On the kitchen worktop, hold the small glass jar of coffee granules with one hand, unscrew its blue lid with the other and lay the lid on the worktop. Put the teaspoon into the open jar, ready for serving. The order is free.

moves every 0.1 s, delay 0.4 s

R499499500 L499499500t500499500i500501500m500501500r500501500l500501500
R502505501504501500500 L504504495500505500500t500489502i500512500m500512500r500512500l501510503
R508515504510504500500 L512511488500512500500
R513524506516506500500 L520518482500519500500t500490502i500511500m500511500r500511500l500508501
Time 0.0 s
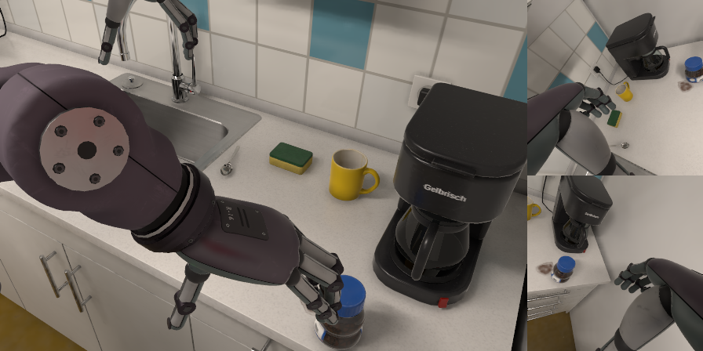C538 R500593318500600500597500526114t515476637i521609641m504609641r487610636l472611618e392548271 L456578428500600500403500474115t515524637i521391641m504391641r487390636l472389618e341547414

R516529508519507500500 L524521479500523500500t500490501i500501500m500501500l500504500
R517530508520507500500 L525522478500525500500t500483502i500506501m500502500
R516531508520507500500 L524522478500525499500t500496501i500503500
R516530509520507500500 L525522478500524499500t500494501i500507500m500505500
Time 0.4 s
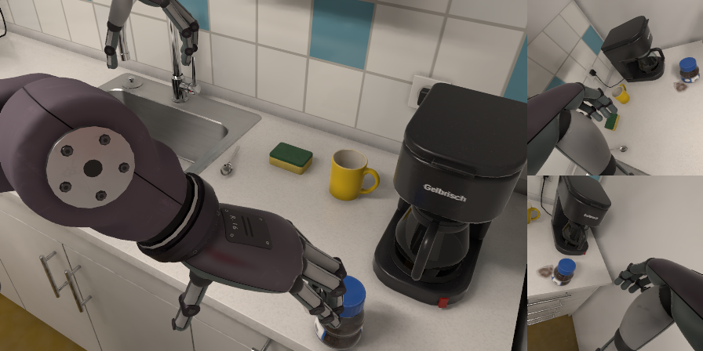C538 R502595319500600506597499524114t515476637i521609641m504609641r487610636l472611618e392548270 L458580426500600500402500481098t515514639i521402641m504402640r487401636l473398621e342547414

R516531509520507500500 L525522478500524499500t500510498i500498499m500501500
R517531509520507500500 L525522479499524500500
R517531508520507500500 L525523478499524500500
R516531509520507500500 L525523478499524500500
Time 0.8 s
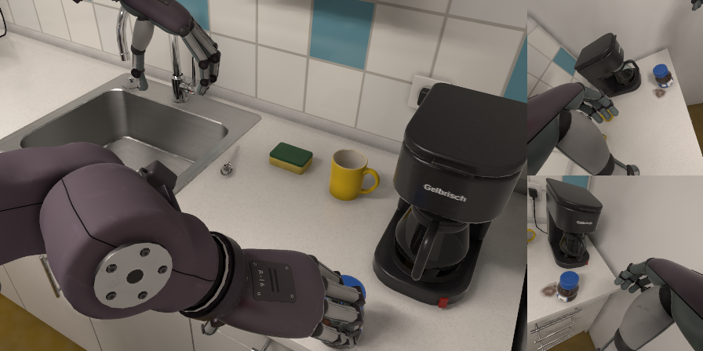C538 R508607324501595531599494515114t515476637i521609641m504609641r487610636l472611618e395549270 L467589418500600501401500513083t515504641i521408641m504405641r487404636l473401621e351547414

R516532509520507500500 L525523478500525499500t500501500
R516532509520507500500 L525522479500525499500
R516532509520508500500 L525522479500525499500
R516532510520508500500 L525522478499524500500
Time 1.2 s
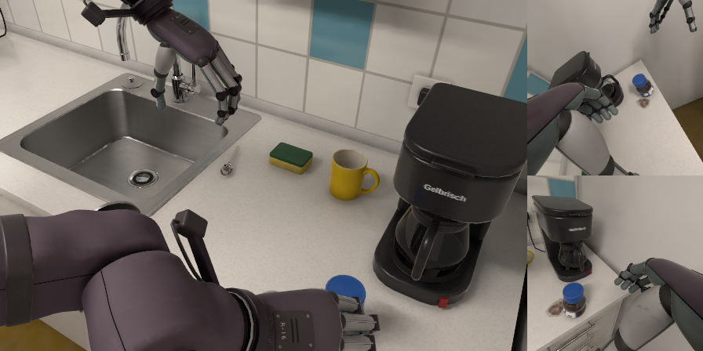C538 R514615328503587549600493507114t515476637i521609641m504609641r487610636l472611618e399550270 L475595411499600500407499536091t515511639i521405640m504405640r487404636l473401621e360548414

R515533511520507500500 L524523478499524500500
R515533511520507500500 L524523479500524500500
R514533511520507500500 L524524479500524500500
R513532512520507500500 L523525480500524500500
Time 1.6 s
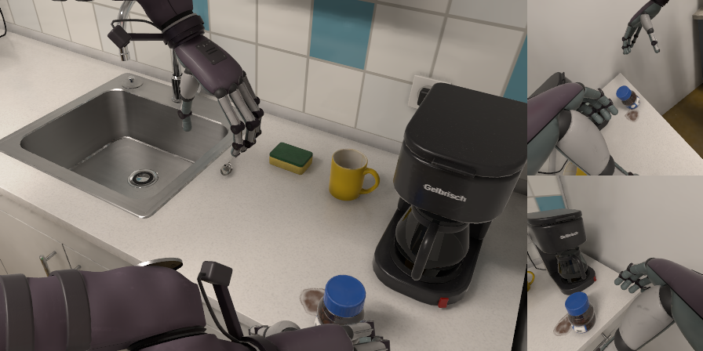C538 R519626332508574567600493497114t515476637i521609641m504609641r487610636l472611618e407554269 L484603404500600501421500561092t515511639i521405640m504405640r487404636l473401621e372552414

R512531514520507500500 L522527480499524500500
R511531515520507500500 L521528482499524500500
R510530517519507500500 L519530484500524500500
R508528518515506500500 L515532487500524500500
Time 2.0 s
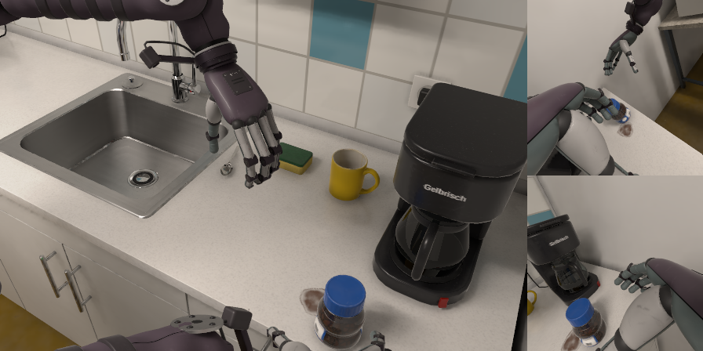C538 R525636337513558581599495487114t515476637i521609641m504609641r487610636l472611618e418564260 L492611397500600501441499580092t515511639i521405640m504405640r487404636l473401621e387559414

R506525519 L510534490500523500500
R503519516 L505527495499518500500
R501511511 L502517498
hold
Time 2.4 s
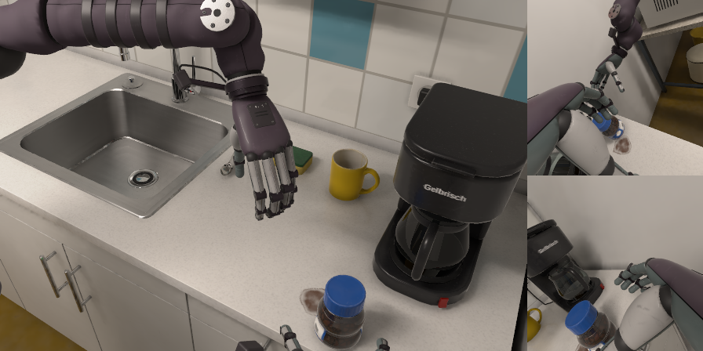C538 R529646342520539590598499479114t515476637i521609641m504609641r487610636l472611618e429584246 L500621391500600500465500594092t515511639i521405640m504405640r487404636l473401621e401569412

hold
L498499501
hold
hold
